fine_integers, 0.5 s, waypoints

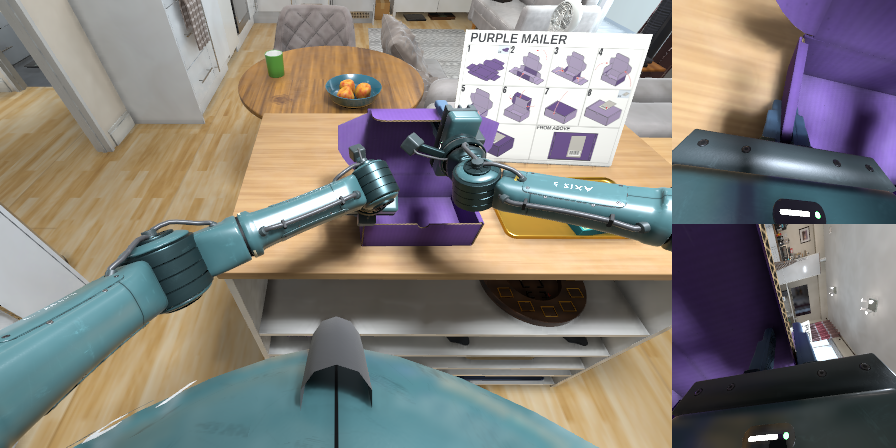R 651 -196 1064, 100 2 -3, 3 -1 100, 25. L 574 -54 881, 54 1 -84, 1 -100 -1, 9. Base. Head 0 49. Camera 106 0 1368, 66 0 -75, 0 -100 0
65141,-19552,106445,12304,12437,12203,2534,57351,-5446,88080,-30002,-53,-8858,935,0,0,0,9,8490

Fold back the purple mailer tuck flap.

62141,-19554,107445,12921,13027,11809,4956,57295,-5369,87256,-29846,189,-9224,708,12,1,0,31,8487
